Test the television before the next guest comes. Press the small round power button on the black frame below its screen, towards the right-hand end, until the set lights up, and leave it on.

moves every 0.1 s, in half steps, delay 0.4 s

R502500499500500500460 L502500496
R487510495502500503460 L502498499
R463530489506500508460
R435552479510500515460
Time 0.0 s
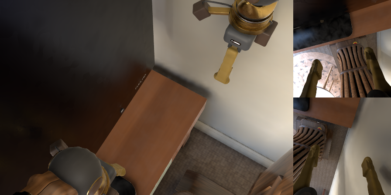C567 R539654337500600500553500584100e560527317 L472672273500600500554500584100e449570217

R411570474515500521460
R398580468518500529460
R391584465521500534471
R390582467524500539500
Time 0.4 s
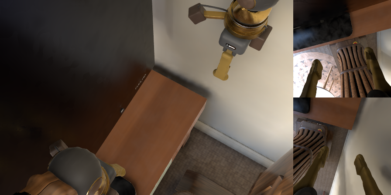C567 R535657336498600501553500585053e558528318 L472672273500600500553500584100e449570217

R390580467526500541500
R394576469526500545500
R401574469526500545500
R406568472526500545500
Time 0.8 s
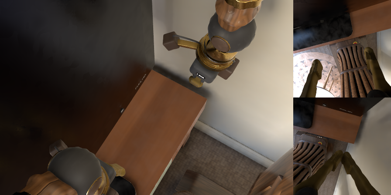C567 R519670332483598512554499584000e540538320 L472672273500600500553500585100e449570217

R411564474528500544500
R423554476526500541500e437626475
R436544478521500534500e461608496
R458528485514500524500e482578512
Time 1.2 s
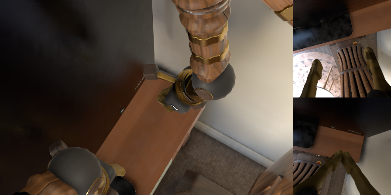C567 R502682327461589525554500584000e520555317 L472672273500600500553500585100e449570217

R478514493509500513500e494546516
R493504497505500507500e499522513
L503500498
hold
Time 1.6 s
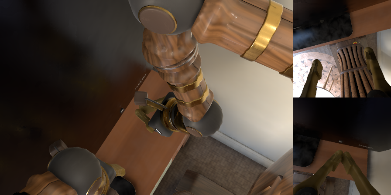C567 R489691323443574536554500584000e509575312 L472672273500600500553500585100e449570217

hold
hold
hold
R503498498
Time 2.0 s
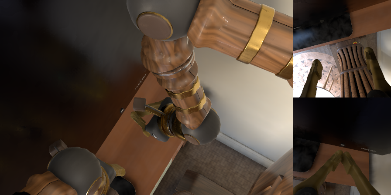C567 R487693323441571538554500584000e508580313 L472672273500600500553500585100e449570217

hold
hold
R502504499
R493524505
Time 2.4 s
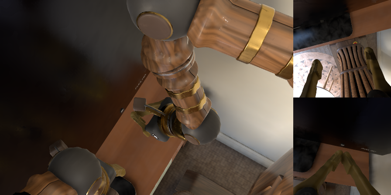C567 R487693323440571538554500584000e508580314 L472672273500600500553500585100e449570217

R482548512
R475564520
R473564521
R476550519
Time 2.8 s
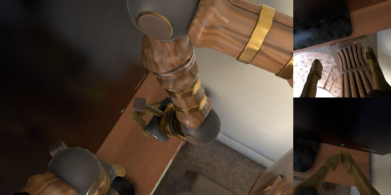C567 R487693323440571538554500584000e508580314 L472672273500600500553500585100e449570217

R477530516
R482514512
R484504511
R487502509
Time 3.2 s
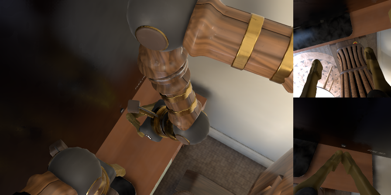C567 R483703326440571538554500584000e507588315 L472672273500600500553500585100e449570217

R490500507
R492498503
hold
hold
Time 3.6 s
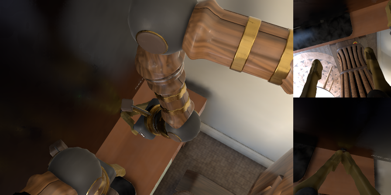C567 R479706328440571538554500584000e507592316 L472672273500600500553500585100e449570217

hold
R516496489
R536494475501500502540
R565480457501500502540
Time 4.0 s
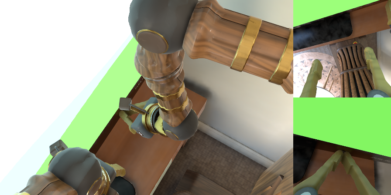C567 R479706329441571538554500584000e507591316 L472672273500600500553500585100e449570217

R584464445500500500540
R586446446500500500540
R578436451500500500540
R559440462500500500540
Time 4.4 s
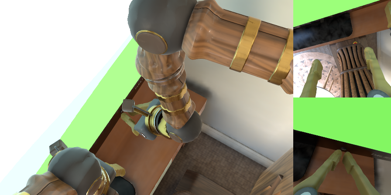C567 R481705327440571538554500584013e507591316 L472672273500600500553500585100e449570217

R541452474500500500536
R521470485
hold
hold
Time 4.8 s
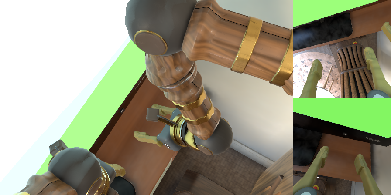C567 R495697319441571538554500584073e506589314 L472672273500600500553500585100e449570217

hold
hold
hold
hold
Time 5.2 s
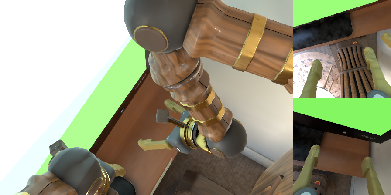C567 R498692316441571538554500584100e506585312 L472672273500600500553500585100e449570217

hold
hold
hold
hold
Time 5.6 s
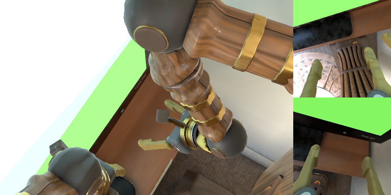C567 R498692316441571538554500584100e506585312 L472672273500600500553500585100e449570217

hold
hold
hold
hold
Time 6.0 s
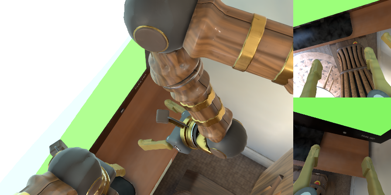C567 R498692316441571538554500584100e506585312 L472672273500600500553500585100e449570217

hold
hold
hold
hold
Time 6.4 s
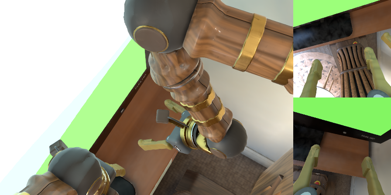C567 R498692316441571538554500584100e506585312 L472672273500600500553500585100e449570217

hold
hold
hold
hold
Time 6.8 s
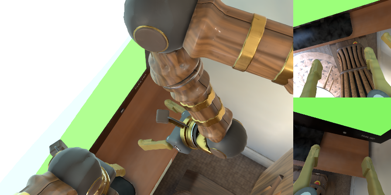C567 R498692316441571538554500584100e506585312 L472672273500600500553500585100e449570217

done
